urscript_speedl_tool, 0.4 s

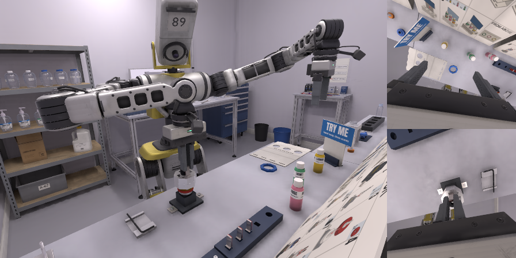R -29 261 529, 0 100 0, -81 0 -59, 11. L 415 114 686, 0 100 0, -66 0 -75, 110. Base. Camera 394, -1 28 96, 100 4 0

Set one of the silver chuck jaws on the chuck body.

speedl(in_tool([0.000, 0.000, 0.008, 0.00, 0.00, 0.00]), a=5) # right
rq_move(255) # right
speedl(in_tool([0.000, 0.000, 0.000, 0.00, 0.00, 0.00]), a=5) # left
rq_move(0) # left
set_base([0.000, 0.000, 0.000])
